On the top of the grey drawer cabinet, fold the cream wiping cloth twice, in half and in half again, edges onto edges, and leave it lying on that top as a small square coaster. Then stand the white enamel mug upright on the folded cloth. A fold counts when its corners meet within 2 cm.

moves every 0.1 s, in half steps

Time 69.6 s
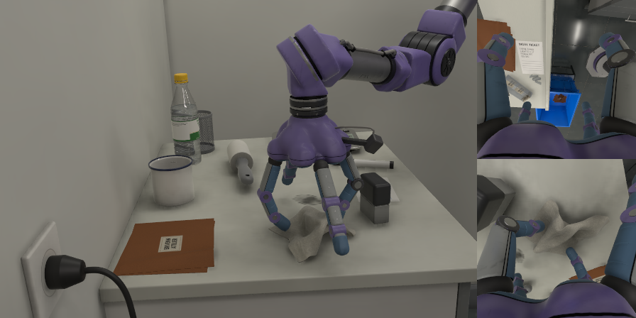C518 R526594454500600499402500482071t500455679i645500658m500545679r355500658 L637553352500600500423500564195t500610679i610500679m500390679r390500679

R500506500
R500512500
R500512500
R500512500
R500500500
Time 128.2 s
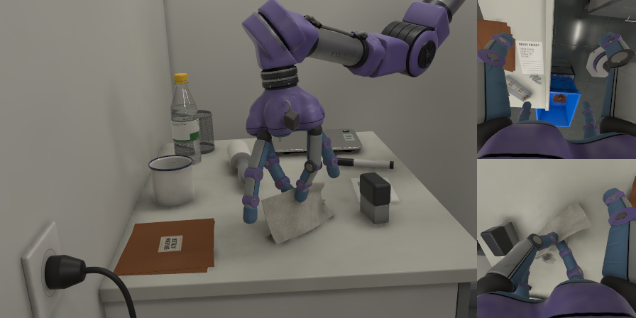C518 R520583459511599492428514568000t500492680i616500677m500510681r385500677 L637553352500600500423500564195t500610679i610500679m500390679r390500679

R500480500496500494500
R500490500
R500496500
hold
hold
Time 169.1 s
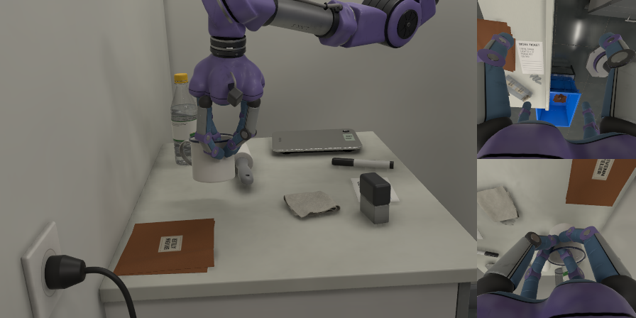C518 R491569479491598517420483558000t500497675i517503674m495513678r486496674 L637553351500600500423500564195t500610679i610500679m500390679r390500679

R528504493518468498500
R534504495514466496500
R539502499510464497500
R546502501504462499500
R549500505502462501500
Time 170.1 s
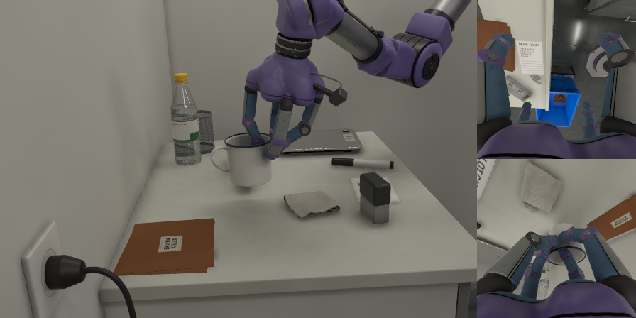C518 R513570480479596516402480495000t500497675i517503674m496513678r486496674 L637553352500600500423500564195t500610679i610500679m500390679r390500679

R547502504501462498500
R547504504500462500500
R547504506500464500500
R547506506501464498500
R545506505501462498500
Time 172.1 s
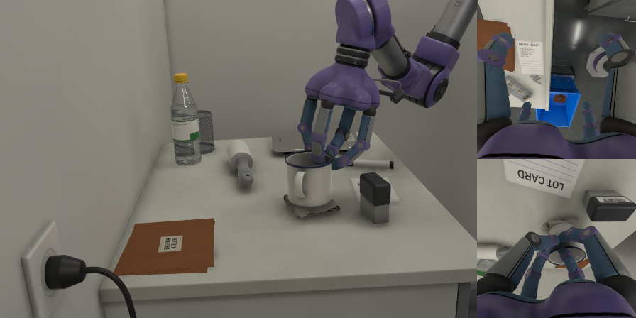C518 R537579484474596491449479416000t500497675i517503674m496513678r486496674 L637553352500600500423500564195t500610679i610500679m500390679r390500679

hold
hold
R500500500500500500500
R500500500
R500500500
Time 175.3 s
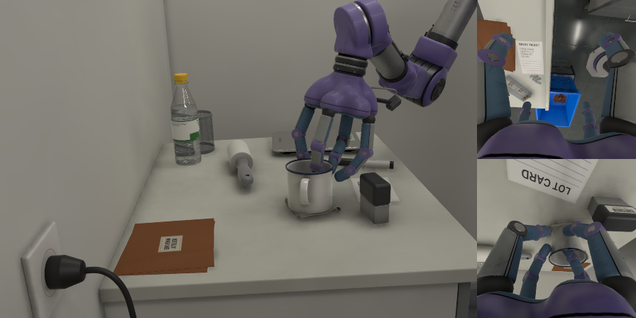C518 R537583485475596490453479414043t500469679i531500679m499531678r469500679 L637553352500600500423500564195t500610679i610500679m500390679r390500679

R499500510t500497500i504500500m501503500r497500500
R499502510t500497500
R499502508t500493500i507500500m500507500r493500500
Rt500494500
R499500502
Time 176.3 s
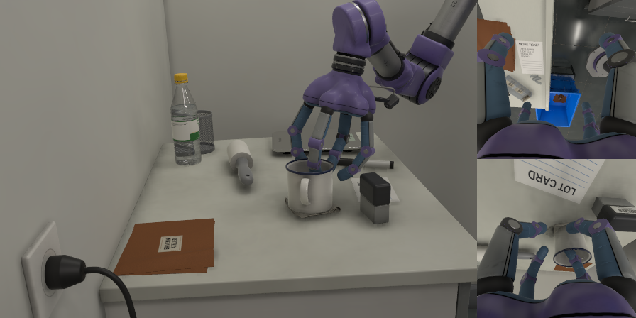C518 R537581488473596489453477415060t500460679i539500679m500539678r460500679 L637553352500600500423500564195t500610679i610500679m500390679r390500679

R499422502488500515500
R494426506490502511500
R478436515492506506500
R464446525494508500500
R450458533496510494500
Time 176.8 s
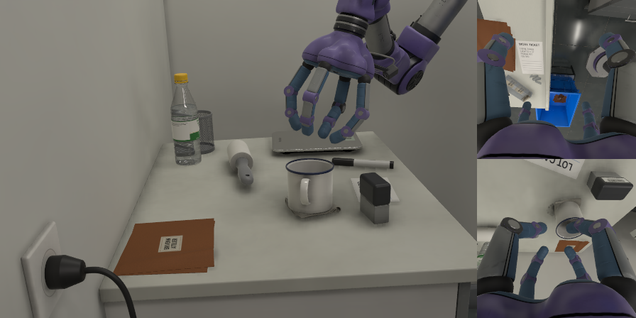C518 R534565490465592482453466418060t500460679i539500679m500539678r460500679 L637553352500600500423500564195t500610679i610500679m500390679r390500679

R442466539498510493500
R439470540499512491500
R442474537499512491500
R464484523
hold
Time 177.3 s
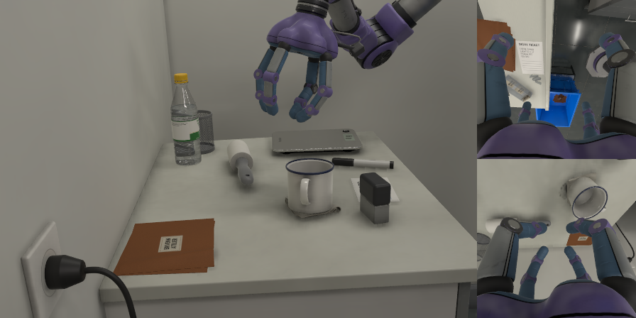C518 R519556499470594484443469424060t500460679i539500679m500539678r460500679 L637553352500600500423500564195t500610679i610500679m500390679r390500679

hold
hold
hold
R500500500498500499500
hold
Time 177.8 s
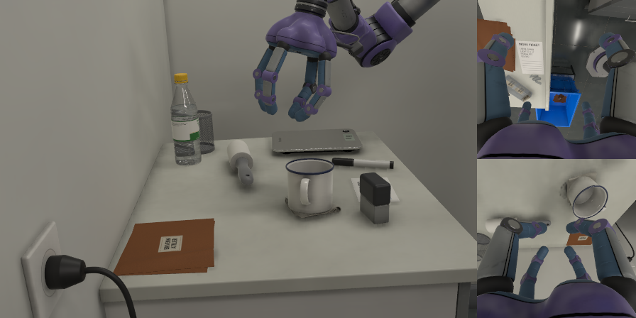C518 R519556499470594483443468424060t500460679i539500679m500539678r460500679 L637553352500600500423500564195t500610679i610500679m500390679r390500679

hold
hold
hold
hold
hold
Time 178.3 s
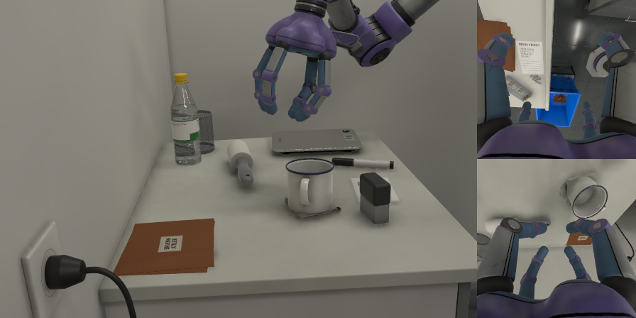C518 R519556499470594483443468424060t500460679i539500679m500539678r460500679 L637553352500600500423500564195t500610679i610500679m500390679r390500679

hold
hold
hold
hold
hold
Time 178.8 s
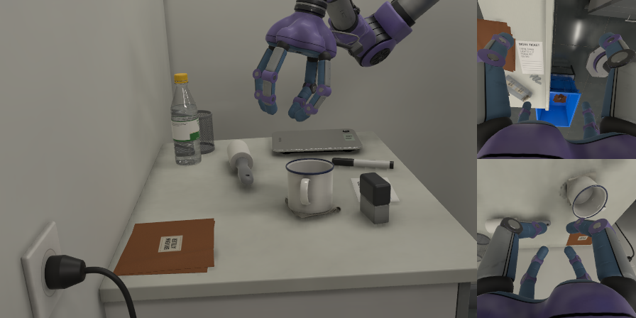C518 R519556499470594483443468424060t500460679i539500679m500539678r460500679 L637553352500600500423500564195t500610679i610500679m500390679r390500679

done
